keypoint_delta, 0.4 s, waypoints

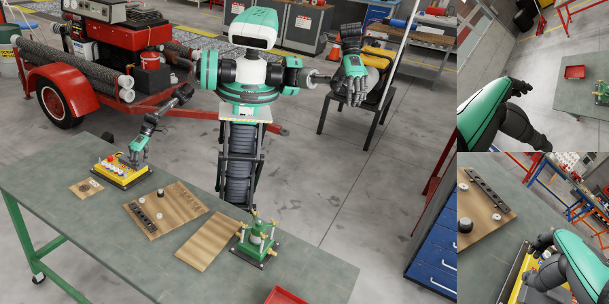R -357 992 1359, 0 100 -2, -57 -2 -82, 33, tips 15 23 125, 24 71 125, 6 71 126, -10 41 65, -22 39 59. L 440 460 1098, 0 100 0, -12 0 99, 96, tips 15 12 123, 21 -106 124, 4 -106 125, -13 -107 122, -28 -104 102. Base. Camera 1103, 4 55 83, 100 -7 0

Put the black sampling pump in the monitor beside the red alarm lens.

R606533384502500509499501501t500500500i500500500m500500500r500500500l501500499 L500500500
